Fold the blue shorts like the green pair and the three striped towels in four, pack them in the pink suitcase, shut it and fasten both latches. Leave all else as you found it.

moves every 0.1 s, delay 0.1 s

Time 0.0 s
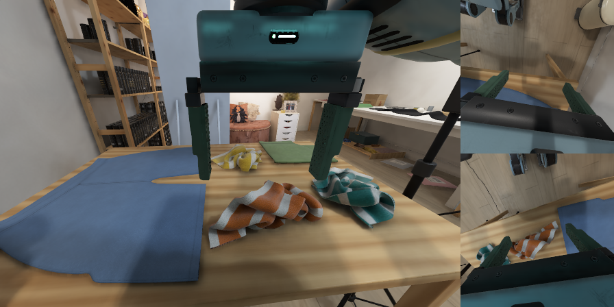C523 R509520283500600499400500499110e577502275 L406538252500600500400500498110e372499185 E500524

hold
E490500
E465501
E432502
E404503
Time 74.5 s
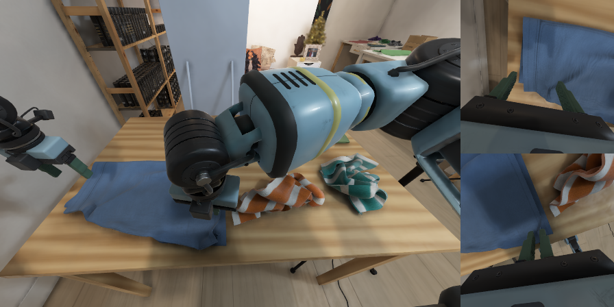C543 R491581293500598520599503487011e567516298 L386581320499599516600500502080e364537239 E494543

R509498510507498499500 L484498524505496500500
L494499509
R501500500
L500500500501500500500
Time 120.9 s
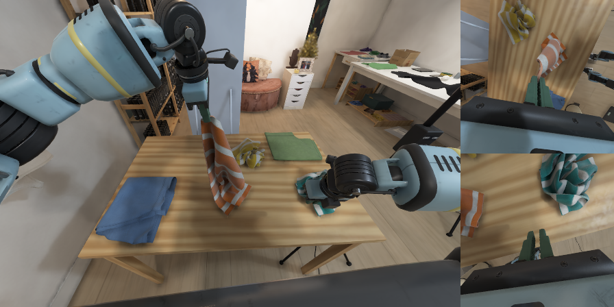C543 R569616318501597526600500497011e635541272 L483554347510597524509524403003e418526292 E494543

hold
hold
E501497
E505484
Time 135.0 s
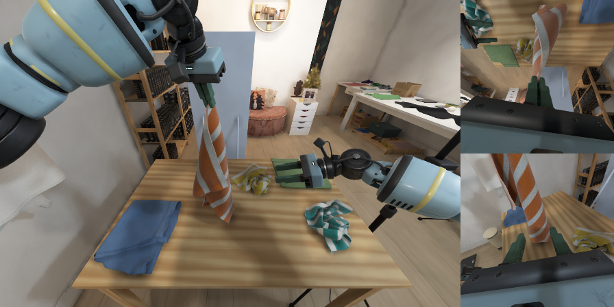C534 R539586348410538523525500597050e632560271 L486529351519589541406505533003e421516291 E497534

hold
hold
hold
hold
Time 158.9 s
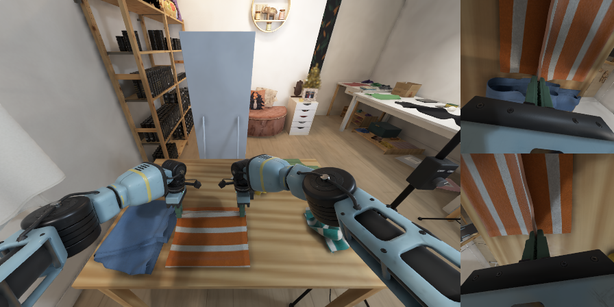C534 R512645348501597474497526597003e555564304 L445646345501597474503474404003e416573291 E497534

hold
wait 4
R502500506503500500500 L501500506503500500500
R503501513507500500500 L503501513507500500500
R504501516508500500500 L504501516508500500500
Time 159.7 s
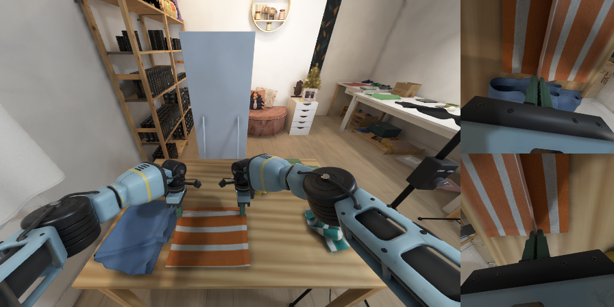C534 R513646350500598479497521598003e555563304 L445646348501598479503479402003e416573291 E497534

R504502515507500500500 L504502515508500500500
R503506513505500500500 L502505513
R501510510 L500509511
R500512509 L500512509
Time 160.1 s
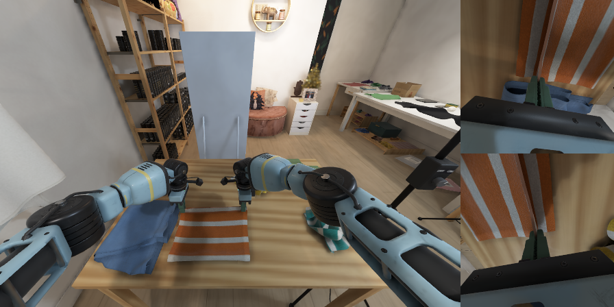C534 R513648356500599486497514599003e553565304 L446648353501599485503485401003e420574292 E497534

R500511509 L500511508
R500507505 L499507505
hold
hold
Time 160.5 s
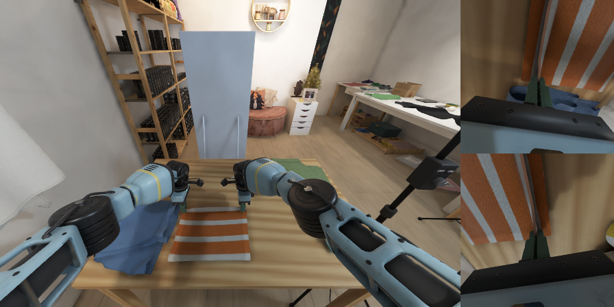C534 R513651358500599486497514599003e547570301 L446651355501599485503485401003e425575293 E497534

hold
R500500501500500500528 L500501500500500501528
hold
hold
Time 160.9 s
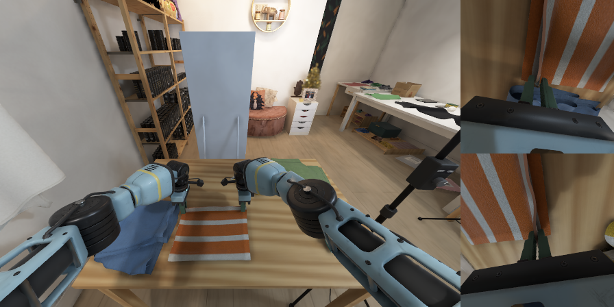C534 R513651358500599486497514599013e547570301 L446651356500599485503485401021e426575293 E497534

hold
R500500501501500500500 L501499501501500500500
R500501506505500500500 L501500507505500499500
R500501512509500500500 L500501513509500499500
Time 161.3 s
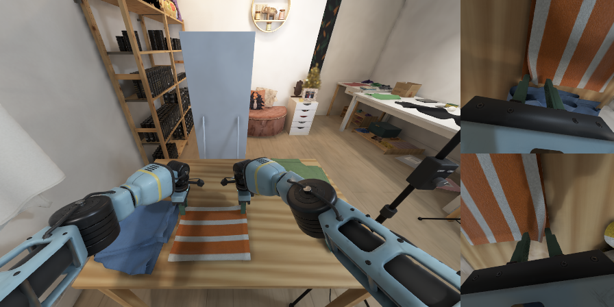C534 R513651359500599488497512599031e547570301 L446651356500599487503487401031e426575293 E497534

R499500516511500501500 L499501515511500500500
R499498515512500501500 L499498515512500501500
R500487509511500500500 L500487509511500500500
R500475501509500500500 L500475502510500500500
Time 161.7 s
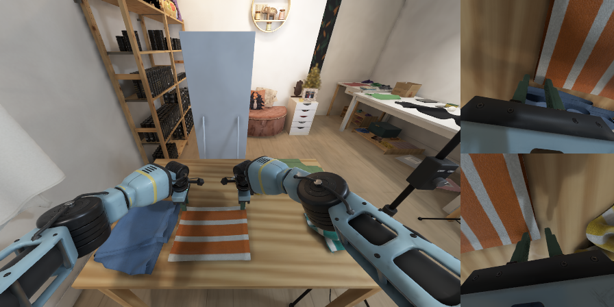C534 R513650365499600504497496600031e552566303 L446651362499600503503503400031e421575292 E497534

R500467497509500500500e527459507 L500468497509500500500
R500465494509500501500e524457504 L500465495509500500500
R500463494509500501500 L500463496510500500500
R500462495509500500500 L500462497510500500500
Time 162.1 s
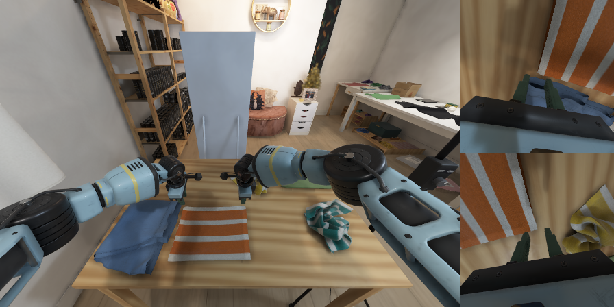C534 R513636364499598518497482598031e564550306 L446637361499599517503517402031e407569289 E497534

R500473496507500500500 L500473496507501500500
R500488498 L500487499
hold
R500500501
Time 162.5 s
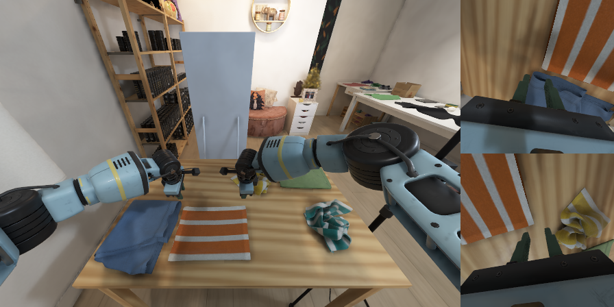C534 R513627363499597526497474597031e569539306 L446627360499597525502525403031e400564287 E497534

L500500500
hold
hold
L500500499
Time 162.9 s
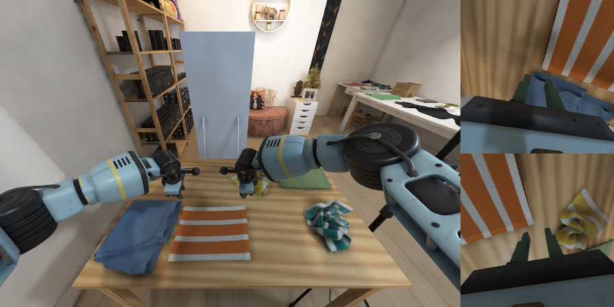C534 R513627363499597526497474597031e569539306 L446627360499597525502525403031e400564287 E497534

hold
hold
R502500499500501500515 L502500499500498500517
R513497494500506502500e518499499 L511503496500492499500
R526494490500511503500e532495496 L521506492499486499500e513501506
